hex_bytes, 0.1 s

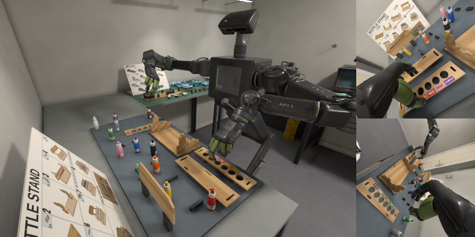R -164 260 911, -38 87 -31, 62 -2 -79, 22, tips 15 28 125, 24 66 126, 7 65 125, -10 40 66, -21 39 59. L 159 395 528, -1 100 -3, 84 3 54, 71, tips 15 -4 125, 24 -89 125, 7 -89 125, -10 -41 65, -22 -39 60. Base. Camera 1283, -1 42 91, 100 1 0

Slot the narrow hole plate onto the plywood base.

800800800800800800C488008008008008008008008008008008008008008008007F580985A7EB8237B843F800800800800800800800800800800800800800800800800800800
